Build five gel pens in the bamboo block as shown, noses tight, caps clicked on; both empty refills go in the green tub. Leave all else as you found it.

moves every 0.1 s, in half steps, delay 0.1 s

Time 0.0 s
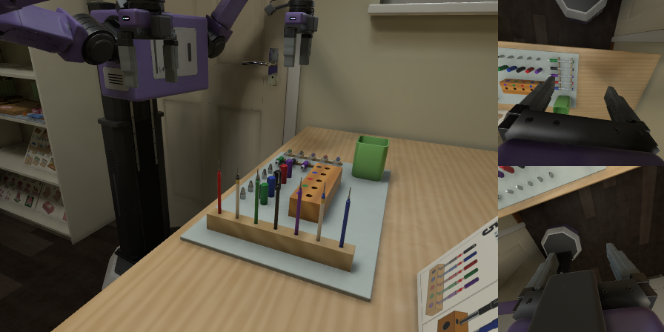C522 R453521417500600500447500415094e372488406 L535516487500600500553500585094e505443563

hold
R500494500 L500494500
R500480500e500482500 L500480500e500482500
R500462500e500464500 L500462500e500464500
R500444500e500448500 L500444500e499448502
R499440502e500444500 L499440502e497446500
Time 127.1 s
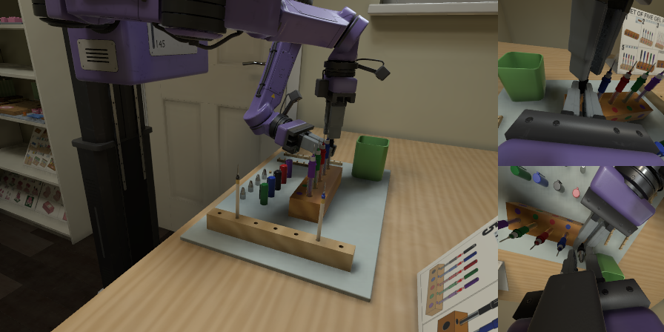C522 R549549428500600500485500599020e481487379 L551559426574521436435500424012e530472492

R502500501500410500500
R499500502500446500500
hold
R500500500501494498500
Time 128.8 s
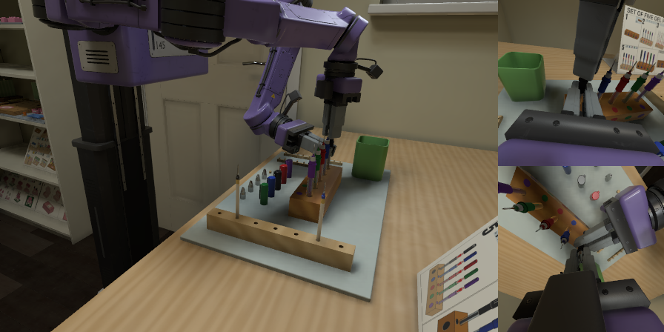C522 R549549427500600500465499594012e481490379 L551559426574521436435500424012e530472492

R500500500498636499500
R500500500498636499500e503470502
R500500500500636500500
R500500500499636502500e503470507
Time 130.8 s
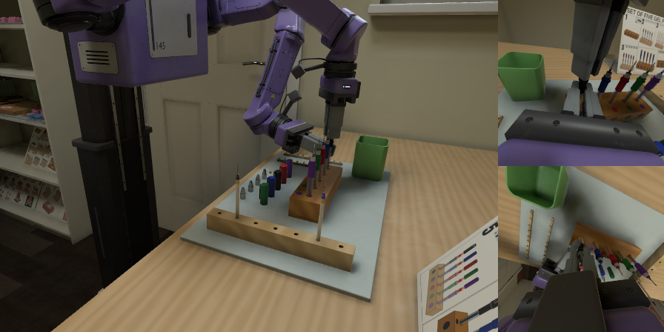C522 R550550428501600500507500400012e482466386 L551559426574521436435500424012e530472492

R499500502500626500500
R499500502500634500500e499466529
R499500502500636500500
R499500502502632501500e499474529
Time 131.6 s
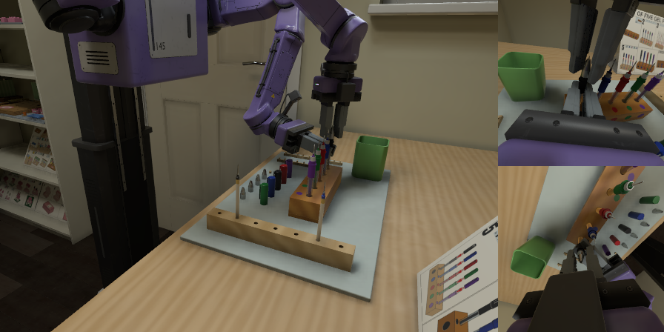C522 R549550428500600500402500478022e482456395 L551559426574521436435500424012e530472492

R501500498500464500500e502512484
R501500498500414500500
R501500498500378500500
R500500500500366500500e501534464
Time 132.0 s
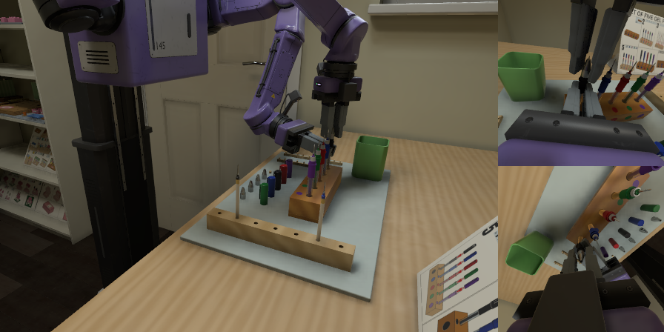C522 R549550428500600500411500455020e482457394 L551559426574521436435500424012e530472492

R500500500500364500500
R500500500500364500500
R500500500500364500500e499538470
R500500500500364500500
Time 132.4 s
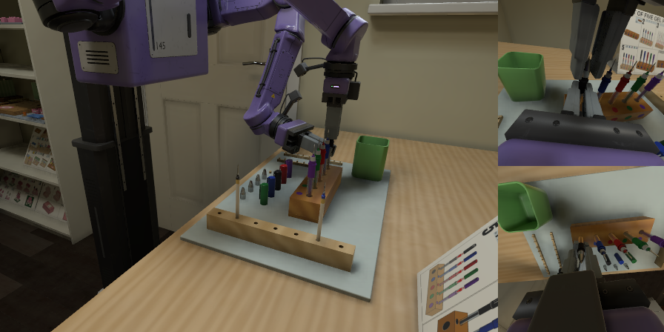C522 R550550428500600500474500403020e483462388 L551559426574521436435500424012e530472492

R500500500500364500500
R500500500500364500500e500534480
R500500500500364500500
R500502500500364500500e498544479
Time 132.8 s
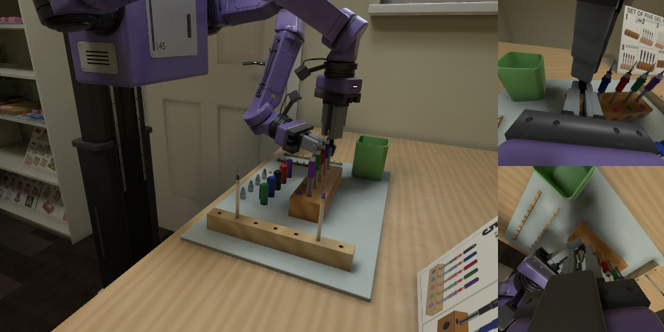C522 R549550428500600500554500416020e482468384 L551559426574521436435500424012e530472492

R500500500500364500500
R500500500500364500500
R500500500500364500500e496534488
R500500500500364500500
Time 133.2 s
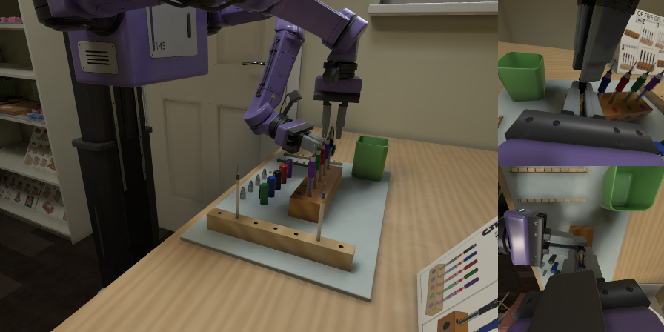C522 R549550427500600500599500484020e482475381 L551559426574521436435500424012e530472492

R500502500500364500500e499538492
R500500500500364500500
R500500500500366500500e497536493 Le500498500
R500500500501366498500
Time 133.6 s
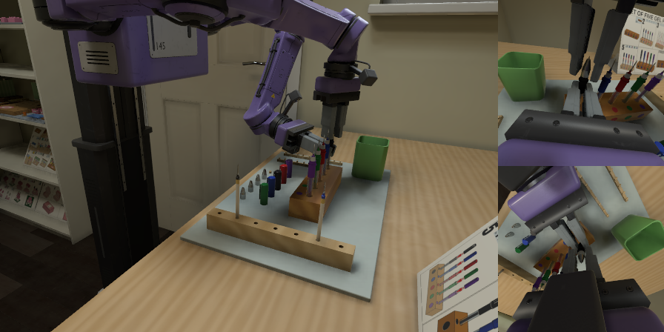C522 R549550428500600500578500562020e482481380 L551559426574521436435500424012e530472492

R499500502501364498500e498538496
R500500500501364498500
R500500500500364500500e497532500
R500502500500368500500
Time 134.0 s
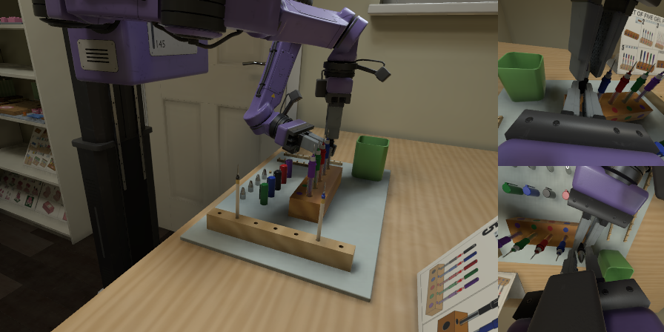C522 R549550428500600500506500600020e481487379 L551559426574521436435500424012e530472492

R500500500500384500500
R500500500500410500500e497522500
R500500500500446500500
R499500502500474500500
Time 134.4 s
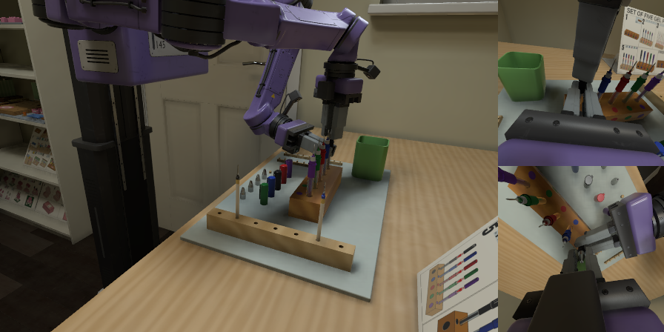C522 R549550427500600500443500582020e481491379 L551559426574521436435500424012e530472492

hold
hold
hold
R500500500500502500480
hold
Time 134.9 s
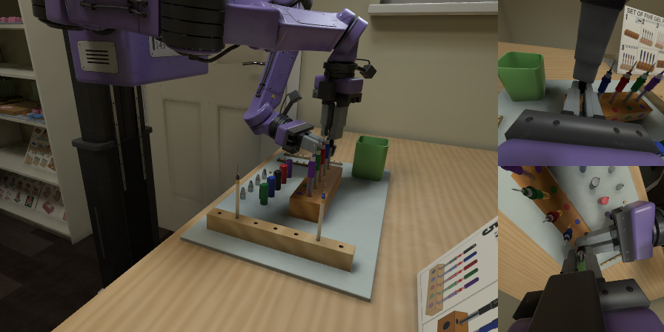C522 R549550428500600500438500578020e481492379 L551559426574521436435500424012e530472492

hold
hold
R500500500500520500500
R500500500500564500500
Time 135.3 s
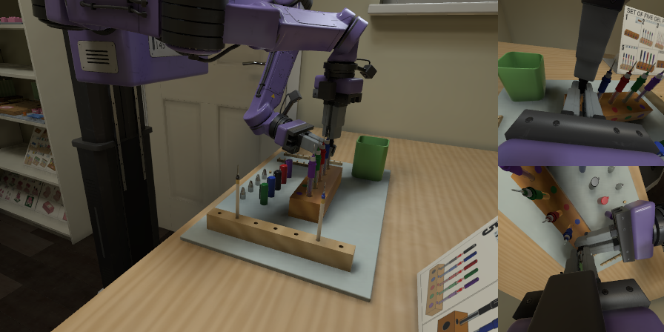C522 R549550428500600500438500579011e481492379 L551559426574521436435500424012e530472492

R500500500500606500500e501474496
R500500500500630500500e503476500
R500500500498636499500
R500500500498636499500e505470503
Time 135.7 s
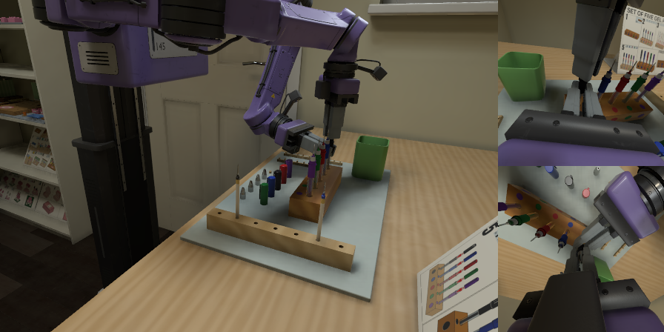C522 R549550428500600501485499599011e481489379 L551559426574521436435500424012e530472492

R500502500500636500500
R500500500500636500500e503474502
R500500500500636500500
R500500500499636502500
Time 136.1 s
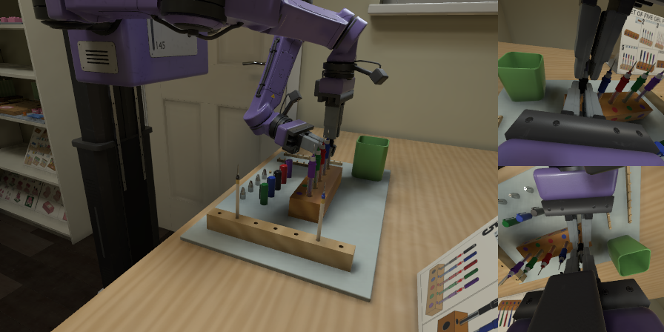C522 R549550428500600500564499577011e482483379 L551559426574521436435500424012e530472492

R500500500500636500500e505464511
R500500500500636500500
R500500500500636500500e501472508
R500500500500636500500
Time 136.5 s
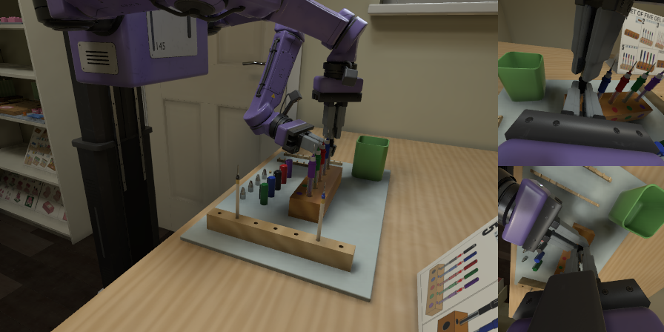C522 R549550428501600500600499505011e482477380 L551559426574521436435500424012e530472492

R500500500502636501500e504472512
R500500500500636500500
R500500500502636501500e503470517
R500500500500636500500
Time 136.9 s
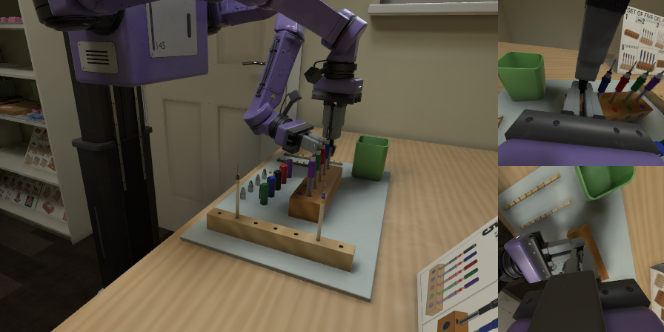C522 R550550428501600500570500429011e482472382 L551559426574521436435500424012e530472492

R500500500500636500500e500466520
R499500502500636500500
R500500500500500500500
hold
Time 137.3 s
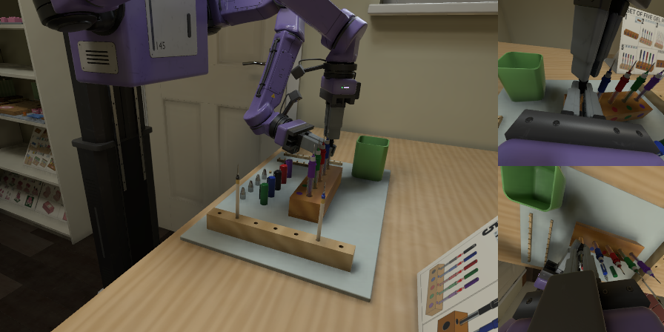C522 R550550428500600500495500400012e483465386 L551559426574521436434500425012e530472492

hold
hold
hold
R500500500500506500500
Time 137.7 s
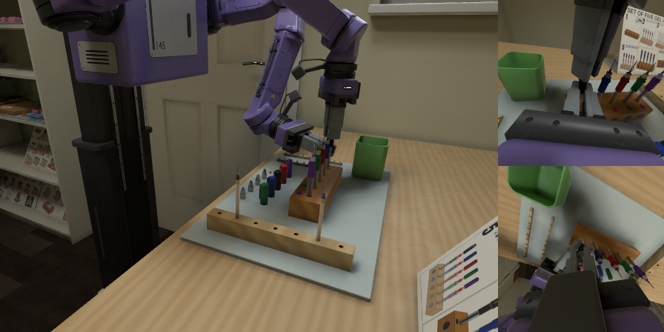C522 R550550427500600500516500401012e483466386 L551559426574521436435500424012e530472492

R500500500500538500500e500498503
R500500500500576500500
R500500500500604500500
R500500500500612500500e500470524
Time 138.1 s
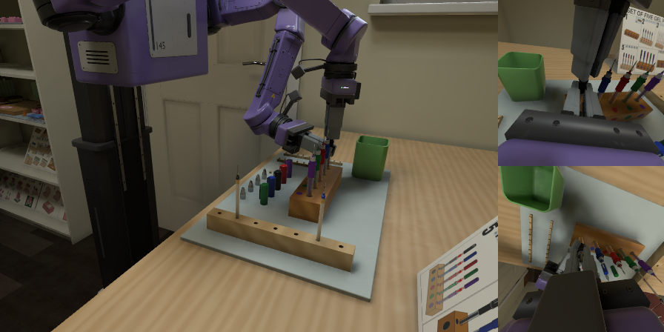C522 R550550427500600500496500400012e483465386 L551559426574521436435500424012e530472492

R500500500500614500500
R500500500500610500500e500474524
R500500500500594500500
R500500500500574500500
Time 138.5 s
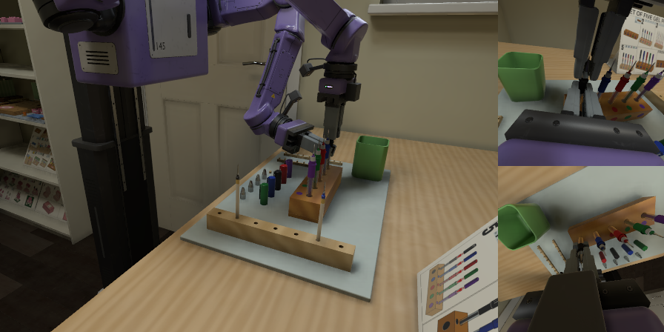C522 R550550427500600500434500425012e483460391 L551559426574521436434500425012e530472492

R500500500500544500500
R500498500500520500510 L500500500500500500512
R500498500500504500509
hold
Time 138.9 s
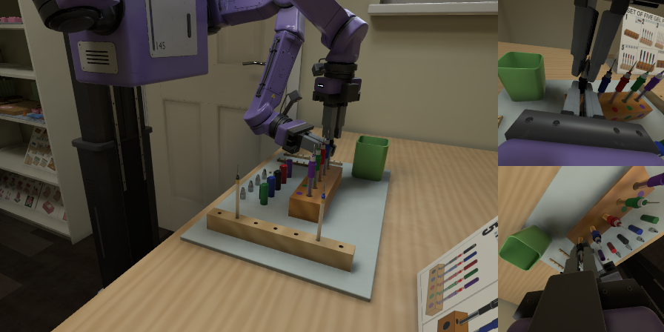C522 R549550427500600500413500451023e483457394 L551559426574521436434500424013e530472492

R500500500
hold
hold
hold
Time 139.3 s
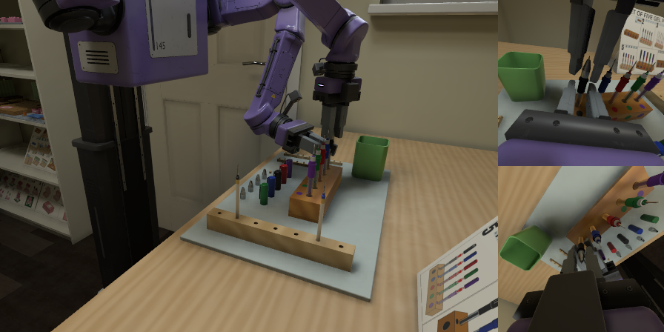C522 R550550427500600500413500451021e483457394 L551559426574521436434500425024e530472492

R500490500500480500500e497502490 L482496514
R500476500500456500500e496502482 L470492532
R497458500500422500500e491500474 L469488564
R493446503500398500500e488498469 L487486591
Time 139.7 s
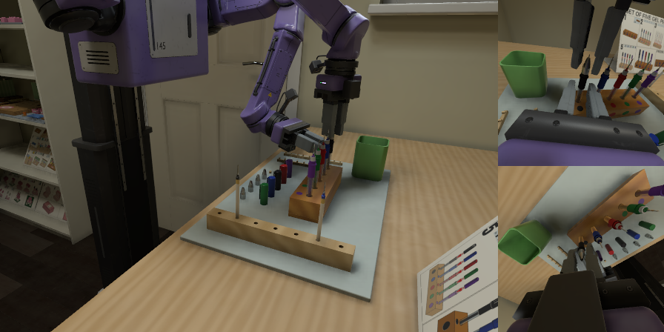C522 R550548427500600500421500438021e482458392 L548558429574521436434500425024e530471492

R474448506500382500500e480492459 L514486608
R453460508500378500503e476492448 L537488610
R430482512499378502500e472496443 L541490591
R420500512499378502500e473506441 L532492565
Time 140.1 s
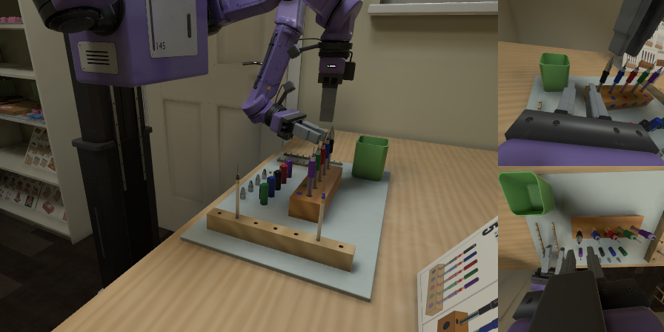C522 R544539429501600500480500402024e479456385 L550556448574521436434500425024e531465498

R414512515499378502500e475514445 L516496536
R414514515500378500500e475520445
R414518515502380501500e477526449
R416520514500380503503e479532453
